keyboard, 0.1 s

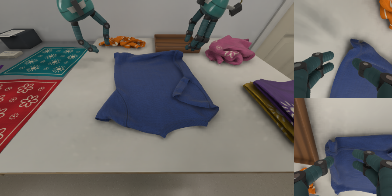R 154 147 404, -25 95 18, 5 20 -98, 33, tips 0 -25 145, 12 25 146, -12 25 146. L -173 155 408, 21 96 21, 82 -29 50, 33, tips 0 26 145, 12 -24 147, -12 -24 147. Base. Head 0 48. Camera 1042, 0 74 67, 100 0 0

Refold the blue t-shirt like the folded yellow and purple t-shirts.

R> d2 r3 s8 q1 l1 z2 L> d5 r3 s9 k1 q2 x1
